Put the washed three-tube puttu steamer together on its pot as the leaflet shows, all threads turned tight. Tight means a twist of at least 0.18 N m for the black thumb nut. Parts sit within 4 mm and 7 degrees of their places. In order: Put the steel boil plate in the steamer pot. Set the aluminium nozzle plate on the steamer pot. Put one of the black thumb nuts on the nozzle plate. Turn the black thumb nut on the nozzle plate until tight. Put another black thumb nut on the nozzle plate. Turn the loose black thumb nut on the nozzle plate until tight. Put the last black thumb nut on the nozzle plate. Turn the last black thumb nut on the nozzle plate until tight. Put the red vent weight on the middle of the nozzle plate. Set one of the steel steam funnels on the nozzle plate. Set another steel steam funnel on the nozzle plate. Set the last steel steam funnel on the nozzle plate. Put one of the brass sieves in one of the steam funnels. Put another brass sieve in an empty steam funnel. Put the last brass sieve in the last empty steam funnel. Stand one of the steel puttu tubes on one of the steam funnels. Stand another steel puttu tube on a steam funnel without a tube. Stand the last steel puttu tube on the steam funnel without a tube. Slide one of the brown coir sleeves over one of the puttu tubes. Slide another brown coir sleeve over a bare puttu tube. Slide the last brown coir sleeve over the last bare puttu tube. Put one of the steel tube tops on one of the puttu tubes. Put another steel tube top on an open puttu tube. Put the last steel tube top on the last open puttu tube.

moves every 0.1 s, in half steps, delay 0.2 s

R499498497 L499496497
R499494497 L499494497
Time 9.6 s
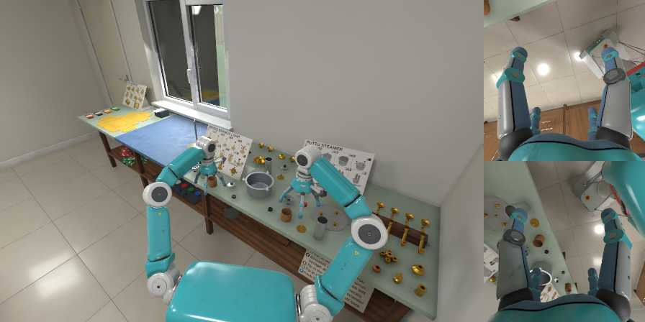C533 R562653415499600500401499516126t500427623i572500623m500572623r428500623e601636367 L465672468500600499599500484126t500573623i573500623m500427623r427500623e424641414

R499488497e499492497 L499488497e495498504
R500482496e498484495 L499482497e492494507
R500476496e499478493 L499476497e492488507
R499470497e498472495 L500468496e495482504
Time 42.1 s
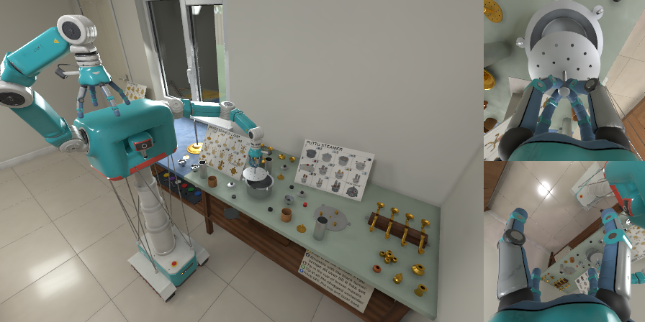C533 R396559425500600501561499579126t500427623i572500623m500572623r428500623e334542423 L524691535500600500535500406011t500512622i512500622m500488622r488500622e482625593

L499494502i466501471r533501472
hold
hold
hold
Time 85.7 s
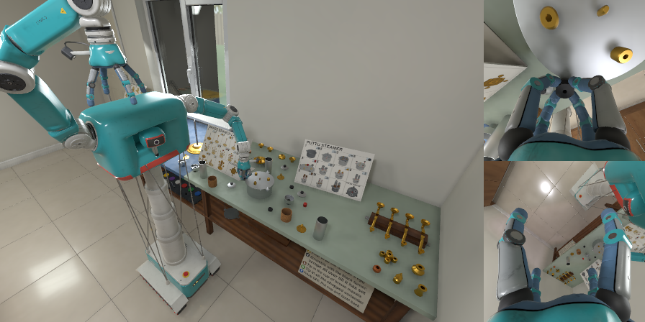C533 R420544406500600501561499579126t500427623i572500623m500572623r428500623e358526404 L508712535501600500582499443019t500517622i516500623m500484623r483500622e486633599

L499504497500618500500
L500504496500618500500
L500504496500618500500
L500504496500618500500
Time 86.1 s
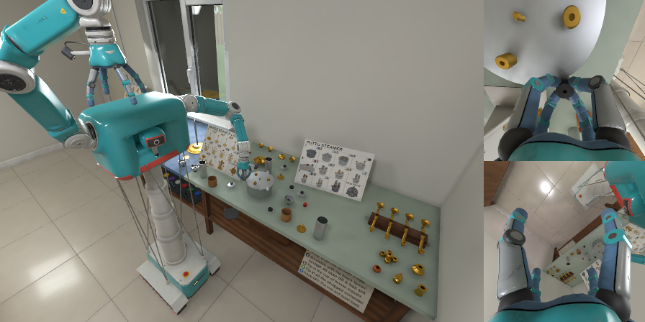C533 R420544406500600501561499579126t500427623i572500623m500572623r428500623e358526404 L508712535500600499507499400019t500517622i516500623m500484623r483500622e489628598

L500504496500620500500
L500502496500620500500
L499502497500618500500
L499504497500618500500
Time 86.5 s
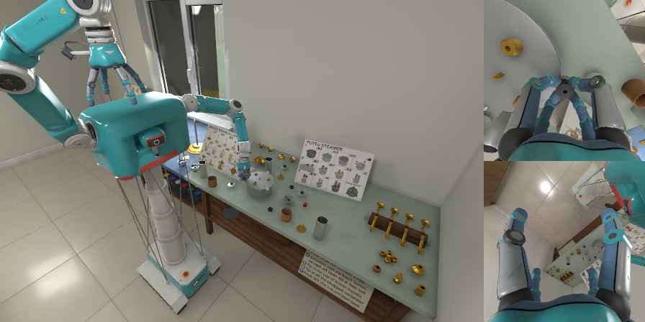C533 R420544406500600501561499579126t500427623i572500623m500572623r428500623e358526404 L508712535500600500427499432019t500517622i516500623m500484623r483500622e492623596

L500502496500618500500
L499502497500618500500
L499502497500618500500
L499502497500614500500
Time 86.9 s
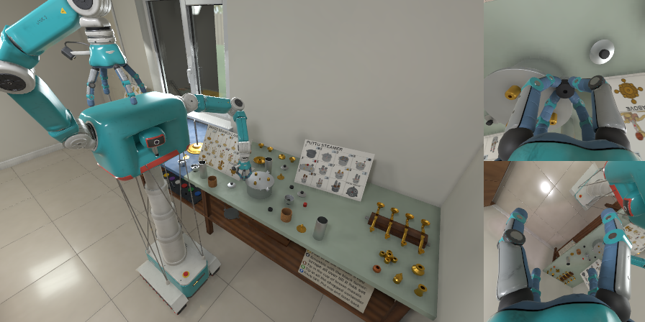C533 R420544406500600501561499579126t500427623i572500623m500572623r428500623e358526404 L508712535499600500401499513019t500517622i516500623m500485623r483500622e495620594

L499502497500588500500
L499502497500556500500
L499502497500528500500
hold
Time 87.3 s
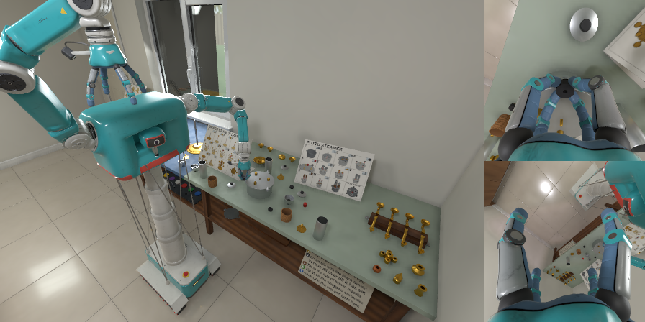C533 R420544406500600501561499579126t500427623i572500623m500572623r428500623e358526404 L508712535499600501434499575019t500517622i516500623m500485623r483500622e497618593

hold
Lt500489494i483500491m500516492r517500491
Lt500496499i494500498m500506498r506500498
Lt500501500i501500500m500499500r499500500
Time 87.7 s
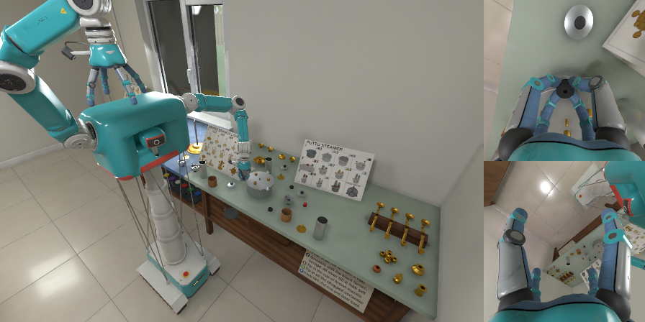C533 R420544406500600501561499579126t500427623i572500623m500572623r428500623e358526404 L508712535499600501440499580019t500517622i516500623m500485623r483500622e497617592

Lt500502500i502500500m500498500r498500500
Lt500503500i503500500m500497500r497500500
L500502500t500504500i504500500m500496500r497500500
Lt500506500i507500500m500493500r494500500
Lr496500500
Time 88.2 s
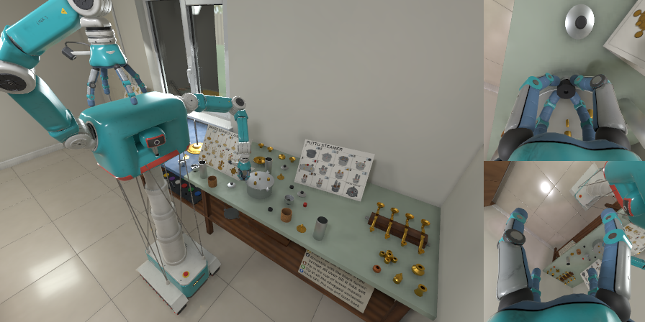C533 R421544406500600501561499579126t500427623i572500623m500572623r428500623e358526404 L508713534499600501440499580026t500521623i518500623m500482623r480500623e497618592

Lt500502500m500495500r497500500
hold
hold
hold
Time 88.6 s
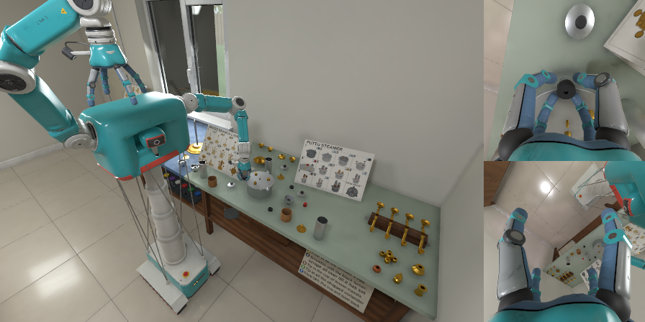C533 R421544406500600501561499579126t500427623i572500623m500572623r428500623e358526404 L508713534499600501440499580037t500526623i525500623m500476623r475500623e497618592

L499498502500494500500
L499498502500456500500
L499498502499414502500
L499498502497396501500
L500498500500392500500
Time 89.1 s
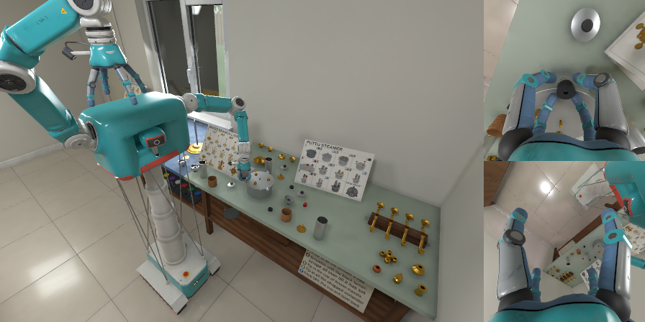C533 R421544406500600501561499579126t500427623i572500623m500572623r428500623e358526404 L508713534499600500423499564037t500526623i525500623m500475623r475500623e496618593

L498496499500390500500
L498496499500392500500
L499498502500392500500
L499498502498392499500
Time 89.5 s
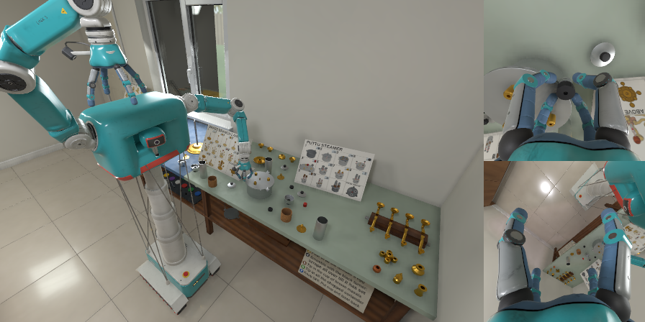C533 R421544406500600501561499579126t500427623i572500623m500572623r428500623e358526404 L508713534499600500401499487037t500526623i525500623m500475623r475500623e494621595

L499498502497392501500
L500498500499392502500
L500498500500392500500
L497498501500392500500
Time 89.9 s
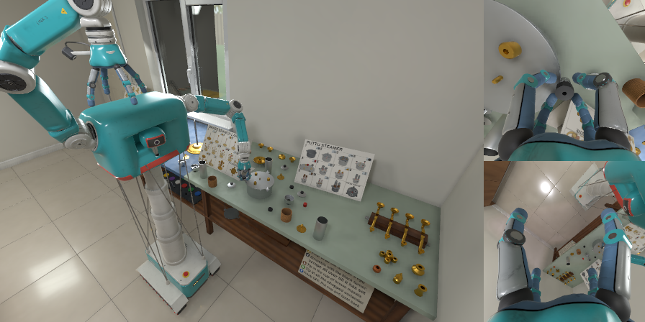C533 R421544406500600501561499579126t500427623i572500623m500572623r428500623e358526404 L508713534499600498442498419037t500526623i525500623m500475623r475500623e492624597

L497498501499392502500
L499498502500392500500
L500498500500392500500e489516503
L500498500500392500500
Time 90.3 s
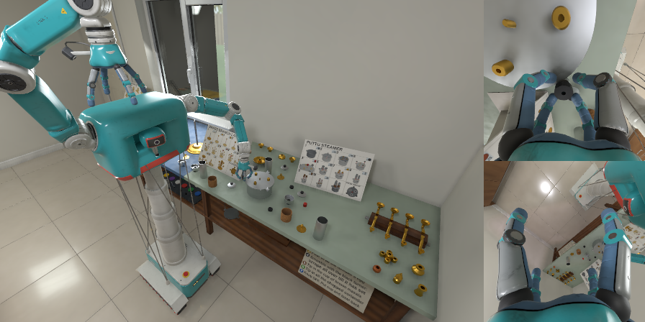C533 R421544406500600501561499579126t500427623i572500623m500572623r428500623e358526404 L508713534500600499519499402037t500526623i525500623m500475623r475500623e489628598

L500498500500390500500
L497498501500392500500
L499498502500392500500
L499498502500392500500
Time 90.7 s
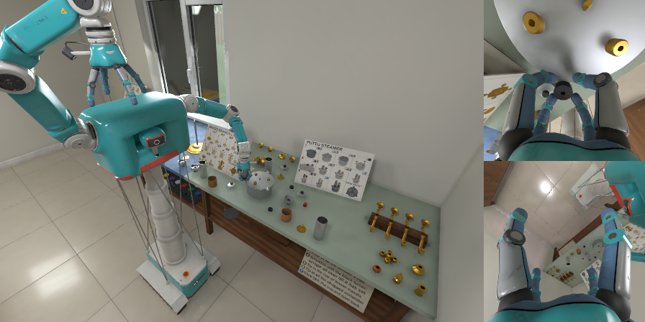C533 R421544406500600501561499579126t500427623i572500623m500572623r428500623e358526404 L508713534501600500585499448037t500526623i525500623m500475623r475500623e486633599

L500498500498392499500
L500498500498392499500
L497498501499392502500
L497498501499392502500
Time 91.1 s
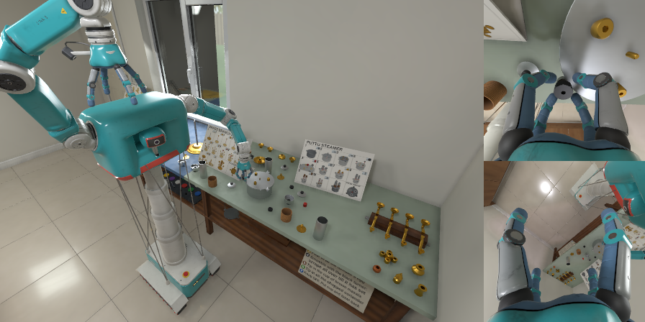C533 R421544406500600501561499579126t500427623i572500623m500572623r428500623e358526404 L508713534501600500596499527037t500526623i525500623m500475623r475500623e482639599

L499498502500392500500
L499498502500398500500
L499498502500420500500
L500498500500448500500
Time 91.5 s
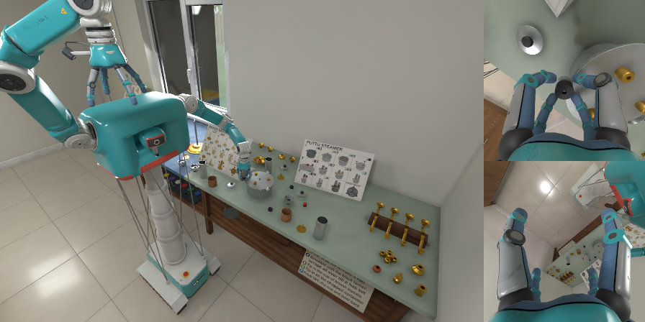C533 R421544406500600501561499579126t500427623i572500623m500572623r428500623e358526404 L508713534500600500546500589037t500526623i525500623m500475623r475500623e476646599

L500498500500474500500
hold
hold
L500496500t500497500i496500500m500503500r504500500
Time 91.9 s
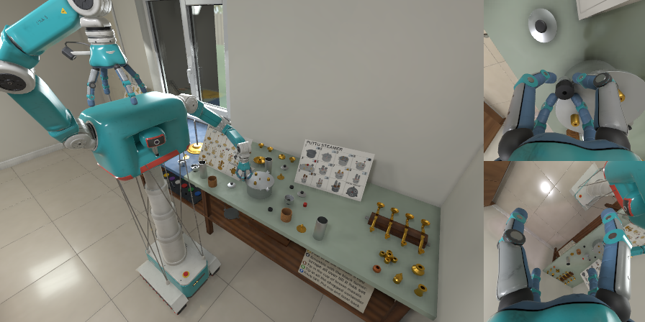C533 R421544406500600501561499579126t500427623i572500623m500572623r428500623e358526404 L508713534500600500514500599037t500526623i525500623m500475623r475500623e472651597

L501494498i495500500m500504500
L501492498t500496500m500504500r505500500
Lt500496500i495500500m500504500r505500500
Li495500500m500504500r505500500
L498498499500508500500t500496501i495500500m500504500r505500500
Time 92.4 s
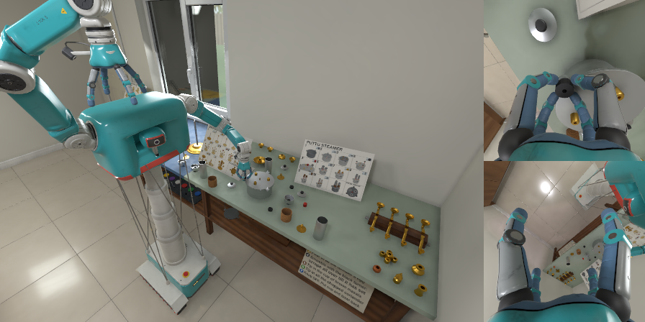C533 R421544406500600501561499579126t500427623i572500623m500572623r428500623e358526404 L508712534500600500514500599030t500522623i521500623m500478623r479500623e473651597

L500498500500550500500t500496501i500500499m500505500r505500500
L500498500500594500500t500501500i501500499m500505500r501500500
L500498500500612500500m500505500
L500498500500616500500t500494497i492500497m500505497r507500497
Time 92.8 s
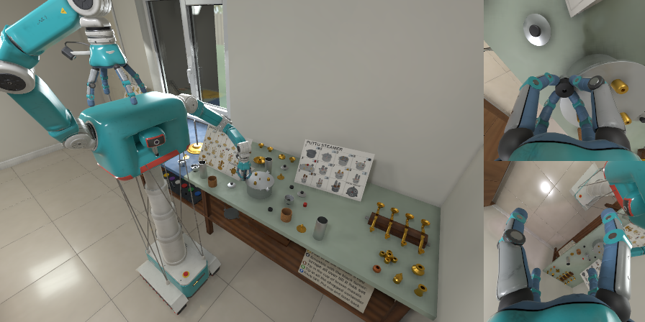C533 R421544406500600501561499579126t500427623i572500623m500572623r428500623e358526404 L508712534500600500539500592023t500519624i519500624m500483623r483500624e474649598

L500498500501618498500t500487495i483500493m500512493r515500493
L500498500501618498500t500482492i475500487m500521487r522500487
L500496500500616500500t500483492i475500487m500522487r522500487
L502496501500616500500
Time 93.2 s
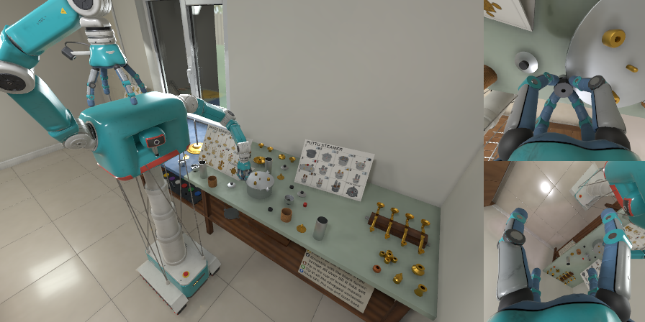C533 R421544406500600501561499579126t500427623i572500623m500572623r428500623e358526404 L508712534501600500596499528021t500518623i519500623m500484623r485500623e481641599

L503496499500618500500
L503496499499618497500m500522487
L503496499499616497500i476499487r521499487
L503496499500618500500
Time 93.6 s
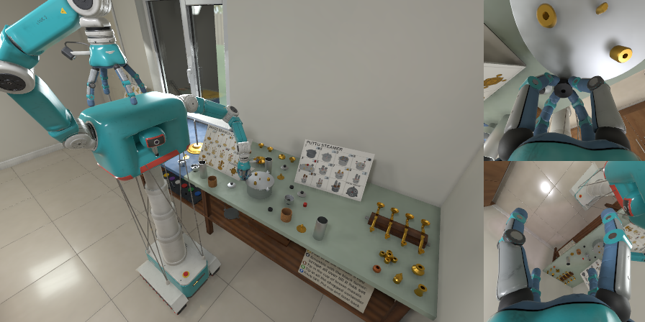C533 R420544406500600501561499579126t500427623i572500623m500572623r428500623e358526404 L508713534500600500582500443020t500517623i519500623m500484623r486500623e486634599

L504496497500618500500
L504496497499616497500
L504496497499618497500i476499487r522499487
L504496497500618500500i476499486r522499487
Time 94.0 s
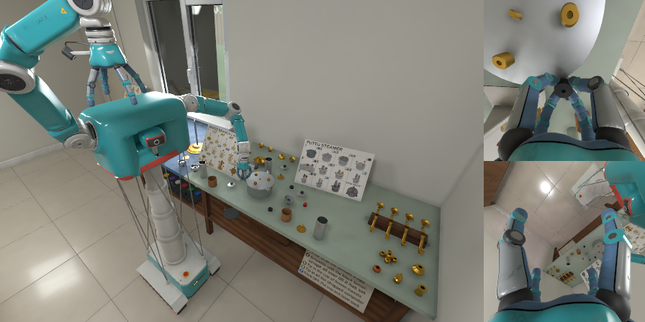C533 R421544406500600501561499579126t500427623i572500623m500572623r428500623e358526404 L508713534500600499508499400020t500517623i518500623m500484623r485500623e489628598

L502496496500618500500i476498486r521498487
L502496496501618498500i476498486r521498487
L501496498501618498500i476498486r521498487
L499496497500618500500i476498486r521498487
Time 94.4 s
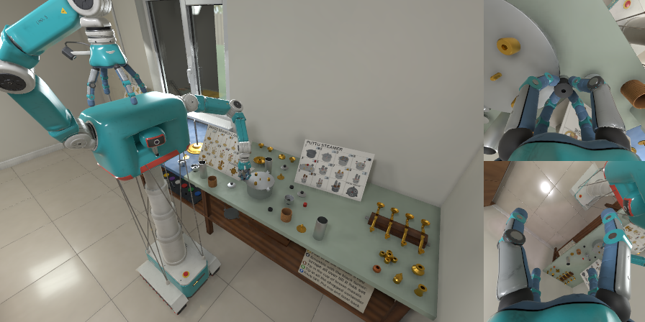C533 R421544406500600501561499579126t500427623i572500623m500572623r428500623e358526404 L508713534499600499428499431020t500517623i518500623m500484622r486500623e492624596

L499496497500618500500i476498486r521498487
L497496496500616500500i476498486r521498487
L497496496500616500500i476498486r521498487
L496496498500612500500i476498486r521498487
